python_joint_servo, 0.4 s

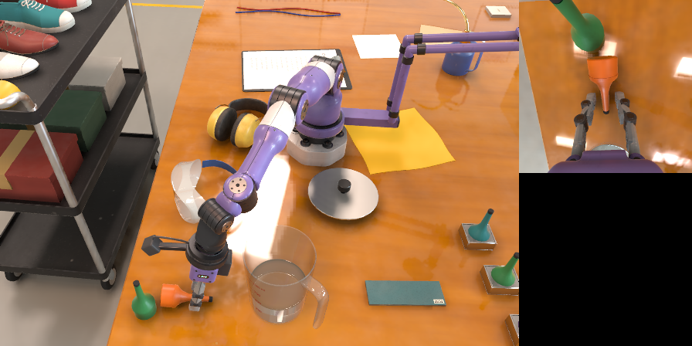R joints 18 67 40 23 62 -136, 452 -211 23, 9 -23 -97, -99 -11 -6, 31. Camera 874 -54 762, -71 -7 -70, -10 100 0
arm.servo_j([0.318, 1.169, 0.706, 0.404, 1.074, -2.372])
arm.gripper.move(0.031)

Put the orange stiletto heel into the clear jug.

arm.servo_j([0.317, 1.176, 0.704, 0.405, 1.064, -2.371])
